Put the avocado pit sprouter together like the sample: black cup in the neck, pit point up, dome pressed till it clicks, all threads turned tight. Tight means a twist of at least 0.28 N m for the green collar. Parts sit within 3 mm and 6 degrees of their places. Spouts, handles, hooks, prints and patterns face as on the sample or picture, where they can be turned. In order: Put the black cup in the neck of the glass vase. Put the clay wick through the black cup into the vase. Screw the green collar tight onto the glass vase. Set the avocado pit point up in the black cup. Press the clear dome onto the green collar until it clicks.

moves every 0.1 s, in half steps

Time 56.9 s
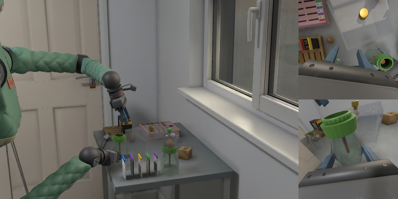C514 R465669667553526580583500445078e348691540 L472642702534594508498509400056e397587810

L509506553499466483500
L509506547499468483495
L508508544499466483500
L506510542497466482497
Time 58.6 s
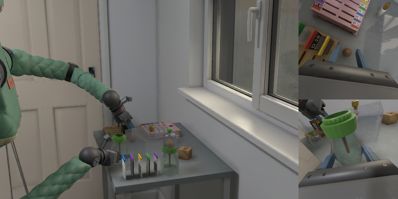C514 R465669667553526580583500445078e348691540 L476663729547584526548500412048e380600817

hold
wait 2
L499496496e510496495
L500496494
hold
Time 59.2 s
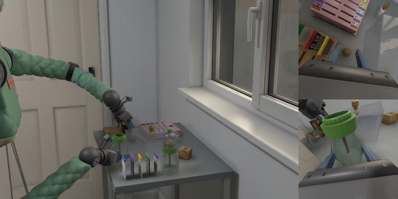C514 R465669667553526580583500445078e348691540 L477662728547584526548500412048e381599817

hold
hold
L497506497
L499516498
L499530496
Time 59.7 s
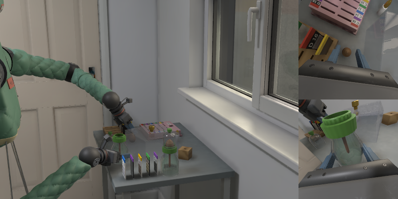C514 R465669667553526580583500445078e348691540 L477665728547584526548500412048e381600817

L501538496
L499534496
L499520498
L499508498
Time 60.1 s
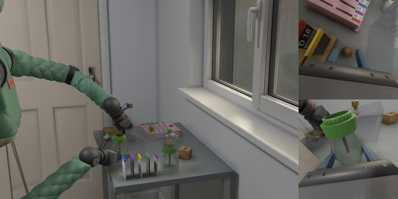C514 R465669667553526580583500445078e348691540 L477672728547584526548500412048e381603815

L499504498500500500484
hold
hold
L499498498500500500497
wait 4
L498484499
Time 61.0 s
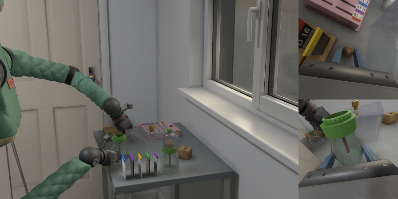C514 R465669667553526580583500445078e348691540 L477672728547584526548500412034e381604815

L499468498e508484500
L498438491e514472502
L495416482e519468499
L489406466e527470494
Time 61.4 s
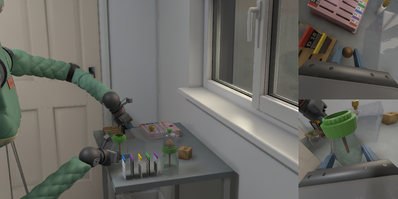C514 R465669667553526580583500445078e348691540 L477662726547584526548500412034e382599816

L485410452502502501500e535474488
L483424438502516501500e533478487
L481434425500530500500e531476486
L477446416500536500500
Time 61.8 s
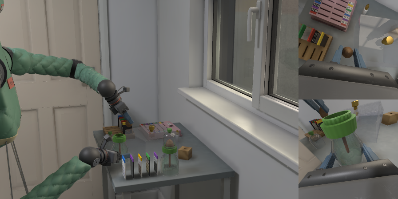C514 R465669667553526580583500445078e348691540 L473646714549584521539500408034e388593814

L476452407500536500500
L472460398500536500500
L471464395500536500500e552490466
L471468395500536500500e553490464
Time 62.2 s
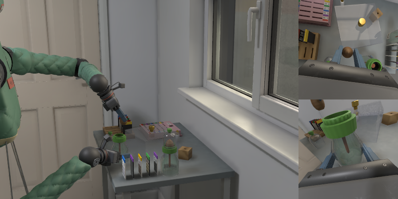C514 R465669667554526580583500445078e348691540 L468638694553584508514500401034e398591808

L471470402500536500500e548492464
L473476408498536499500e541496467
L473482415498536499500e536496469
L476490426500526500500
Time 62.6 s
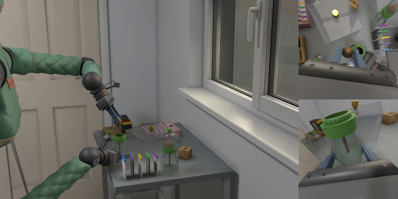C514 R465669667553526580583500445078e348691540 L463633676554584494488500401034e407590801

L479496431500516500500
L484508449
L491514474
L496512493
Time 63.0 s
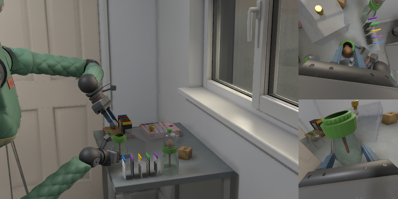C514 R465669667553526580583500445078e348691540 L460634665553584490481500402034e413592794

hold
L498498499
hold
hold
hold
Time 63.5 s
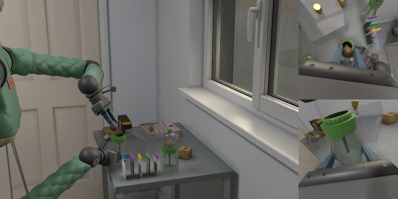C514 R465669667553526580583500445078e348691540 L460635665553584490481500402034e413593794

hold
hold
L497498503
hold
hold
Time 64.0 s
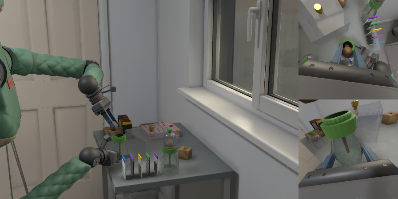C514 R465669667553526580583500445078e348691540 L460635665553584490481500402034e413593794

hold
L507504498
L518510497
L525522495
L526530495e502514492
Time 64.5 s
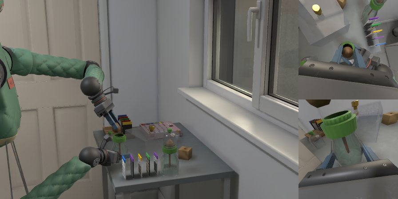C514 R465669667553526580583500445078e348691540 L463638665553584490481500402034e413594794

L516530496e501510496
L505522497
L498516499
L498514501500500500517
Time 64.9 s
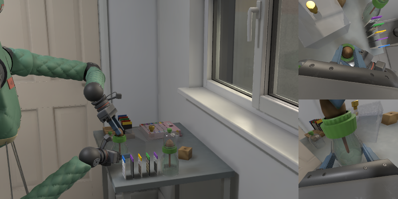C514 R465669667553526580583500445078e348691540 L465644664553584490481500402034e414596793

hold
hold
hold
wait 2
L500498500500500500495
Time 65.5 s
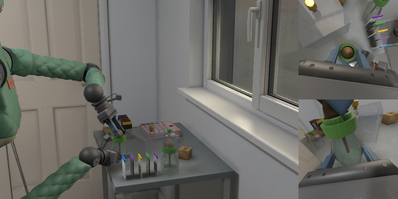C514 R465669667553526580583500445078e348691540 L465645664553584490481500402051e413597793

L500498500500500500481
hold
L500496500
hold
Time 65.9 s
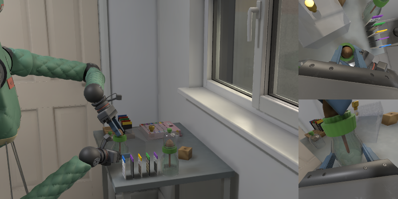C514 R465669667553526580583500445078e349691540 L466645664553584490481500402036e413597793

hold
hold
L499498502501500498505
hold
hold
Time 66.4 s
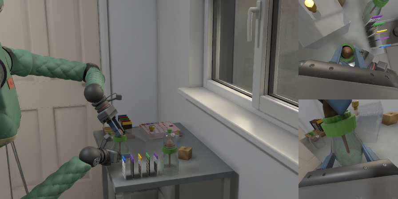C514 R465669667553526580583500445078e349691540 L466645664553584489481500402036e413597793

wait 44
L500498500
L498496499
L499496498
hold
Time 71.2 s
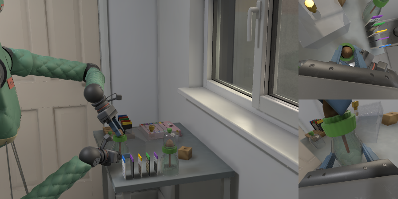C514 R465669667553526581583500445078e349691540 L466645664553584490481500402036e413597793

L499498498
L498498499500500500514
hold
L498498499
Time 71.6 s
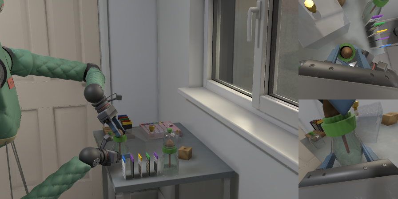C514 R465669667554525580583500445078e348691540 L466645664553584490481500402050e414597792

hold
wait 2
R498500499 L498496499
R497502497 L498494499
hold
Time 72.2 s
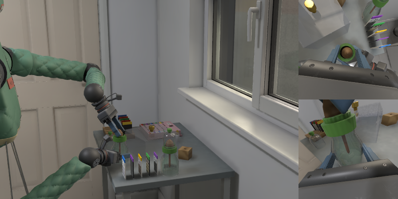C514 R465669667554525581583500445078e348691539 L466644664553584490481500402050e414597792

hold
hold
R498500499
hold
hold
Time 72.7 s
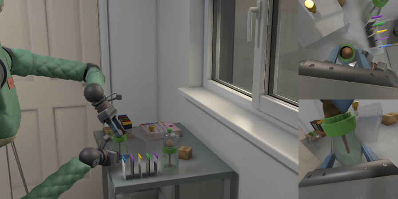C514 R465669667554525581583500445078e348691539 L466644664553584490481500402050e414597792

R498498499500500500500
R498498499502500499500
R499498502505500497500
R501498502505500497500
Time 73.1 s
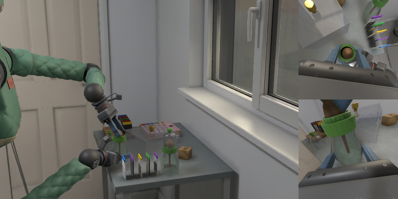C514 R465669667554522581583500445078e348691538 L466644664553584490481500402050e414597792

hold
hold
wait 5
L496498499500500500494
L496498499500500500481
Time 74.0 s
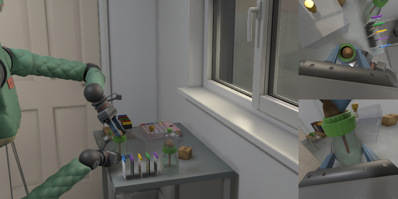C514 R465669667554522581583500444078e348691539 L466644664553584490481500402050e414597792

L496498499
hold
hold
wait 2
L498496499
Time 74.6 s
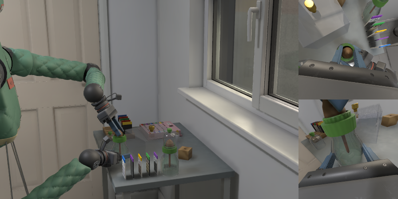C514 R465669667554522581583500445078e348691538 L466644664553584490481500402033e414597792

L499496502
L501496502
L499498502
hold
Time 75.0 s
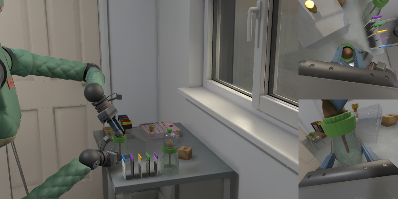C514 R465669667554522581583500445078e348691539 L466644664553584490481500402032e413597793

hold
hold
L500500500500500500518
hold
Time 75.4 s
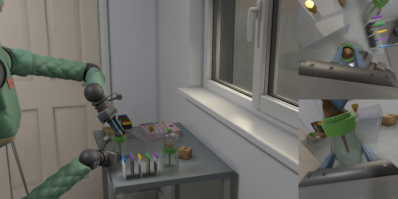C514 R465669667554522581583500445078e348691539 L466644664553584490481500402034e413597793

hold
hold
hold
hold
L498482499
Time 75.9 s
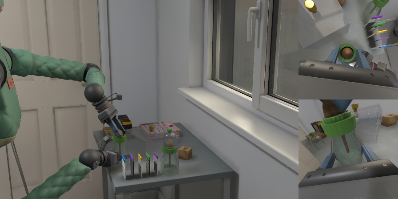C514 R465669667554522581583500444078e348691539 L466644664553584490481500402050e413597793

L498466499
L497438503e507464506
L493422515e500452515
L482434547500498500500e471456539
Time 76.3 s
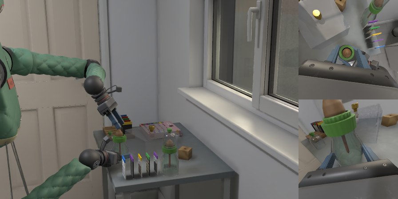C514 R465669667554522581583500444078e348691539 L466634665553584490481500402050e414590794

L470464579499496502497e436474566
R498498501501500498500 L464496598499494502500e414488578
L464518604501494502500
L466534600501494502500
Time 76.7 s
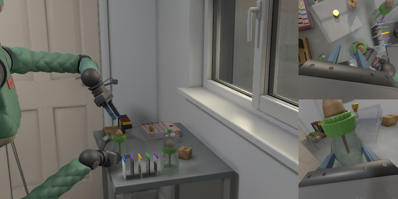C514 R465669667554522581583500445078e348691538 L459631683552585491484500401047e398587809

L466540598501494502497
L465546594501494504500e396504561
L470552587501494504500e403502552
R501498498 L474562572e415510539
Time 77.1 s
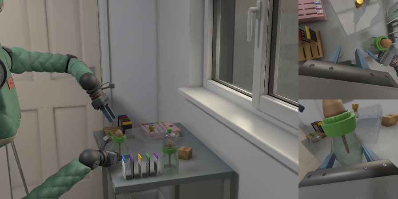C514 R465669667554522581583500445078e348691538 L453641704550586494488500401044e377588822

L480570552e434520524
L489558528
L495540509
L499518498
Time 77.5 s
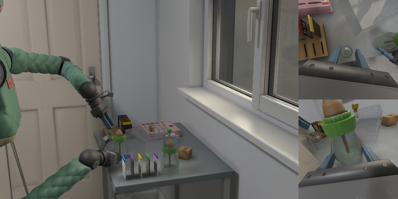C514 R465669667554522581583500444078e348691538 L450653711550586494489500401044e367592825

hold
hold
L499496498
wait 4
L499496496
L500496494
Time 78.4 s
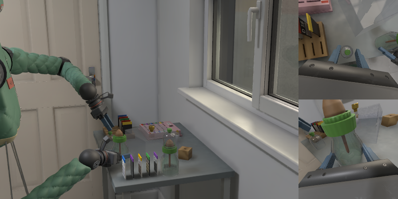C514 R465669667554522581583500444078e348691538 L450654711550586494489500401044e367592825

L499498496
hold
hold
L499510498500500500492
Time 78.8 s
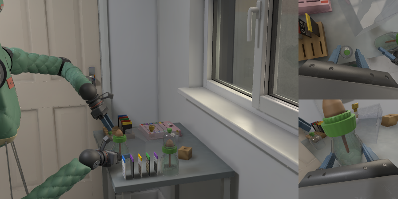C514 R465669667554522581583500444078e348691538 L451654711550586494489500401044e367593825

L499522498500500500489
L497526497
L497522497
L499512498
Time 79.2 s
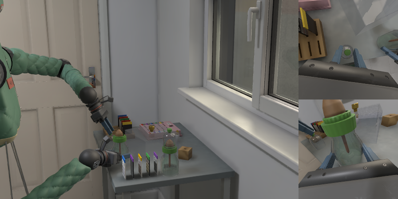C514 R465669667554522581583500444078e348691538 L450659711550586494489500401033e367595825

L501504498501500498477
L501500498
L499500498
hold
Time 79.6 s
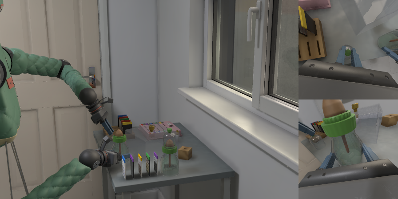C514 R465669667554522581583500444078e348691538 L450660711551586494489500401018e367596824

hold
L499488498e506490500
L499470496e510480501
L501438490
L501416482
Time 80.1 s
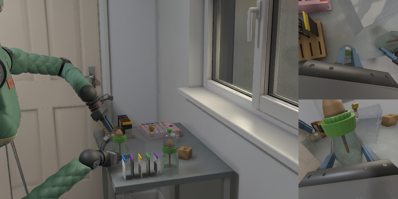C514 R465669667554522581583500444078e348691538 L451654710551586494489500401018e368593825

L504402466
L509406450e566466476
L512412433e586466463
L515418423
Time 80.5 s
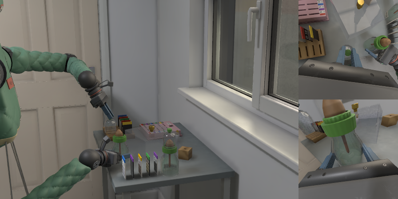C514 R465669667554522581583500444078e348691538 L452635701551586494489500401018e380586820

L516428417
L516434411
L516436407e606476425
L517442407e601472422
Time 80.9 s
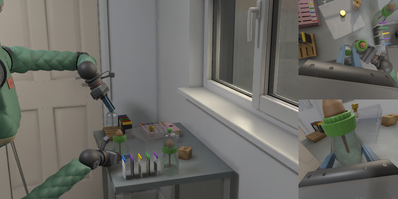C514 R466669667554522581583500444078e348691539 L456622683551586494489500401018e401581808

L518450407e593478421
L516462413e579490424
L510486438e552502445
L502508471e520512475
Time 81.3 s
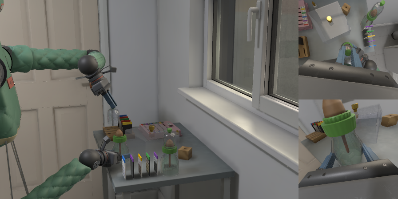C514 R466669667554521581583500444078e348690538 L460614666550586495489500401018e418578793

L498512493e503510497
L498502499e499502502
Le498506499
hold
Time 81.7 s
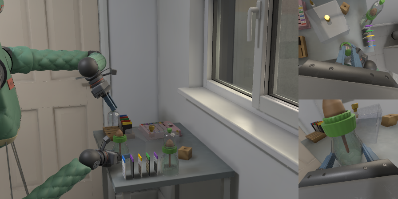C514 R466669667554522581583500444078e348691538 L460616665551586494489500401018e419579792

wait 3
L498498499
hold
hold
L498498501
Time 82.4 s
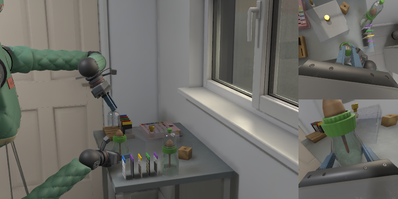C514 R466669667554521581583500444078e348691538 L460616665551586494489500401018e419579792

hold
hold
hold
L502506499499500496500
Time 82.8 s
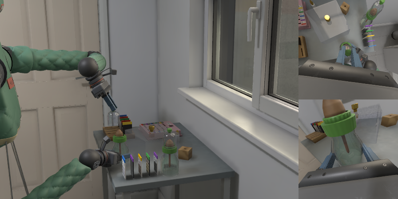C514 R466669667554521581583500444078e348691538 L460616665551586494489500401018e418579792

L509516498498500491500
L511530497498498487500
L511538499498498485500
L504536499500500487500
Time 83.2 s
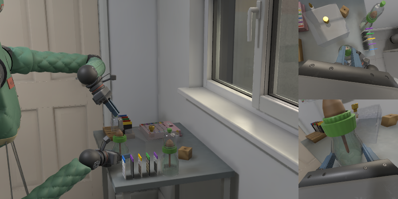C514 R466669667554522581583500444078e348691538 L463623665558581494490500401018e417585792

L500528500500500492500e493518504
L498518499
L498510499
L500506500
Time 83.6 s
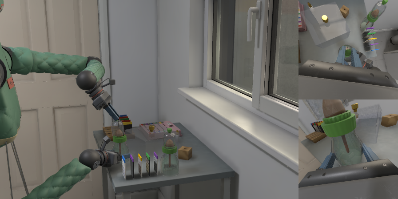C514 R466669667554521581583500444078e348691538 L463627665560580494490500401018e416587792

L500502500
L501500498
L502500499
L502500499499500502500
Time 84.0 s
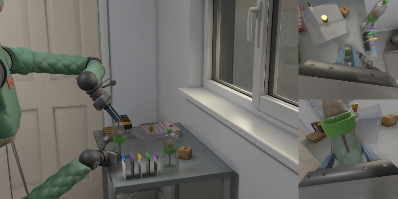C514 R466669667554521581583500444078e348691538 L464628665560580494490500401018e417588792

L502500499501500504500
L504500499502500509500
L507500498501500511500
L507502498500500513500
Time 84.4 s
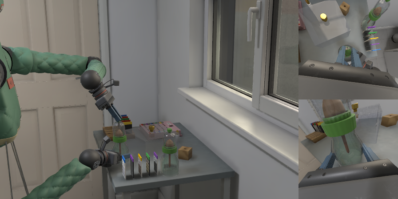C514 R466669667554522581583500444078e348691538 L465629665555583494490500401018e417587792

L505504497502500513500
L502504499502500509500
L500502500
L498500501
